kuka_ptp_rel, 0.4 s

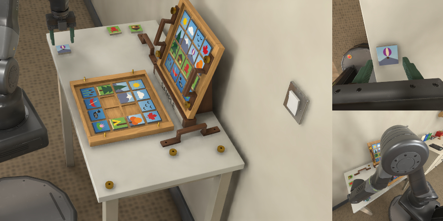R joints -51 42 95 -1 43 -26, 403 313 871, 0 -1 -100, 98 -22 1, 66. Torso joints 455. Base. Camera -175 -1270 2019, 43 60 -67, 85 -52 8

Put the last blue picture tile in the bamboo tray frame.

PTP_REL {A1 -0.58, A2 1.21, A3 -0.19, A4 -0.19, A5 -0.94, A6 -1.53}
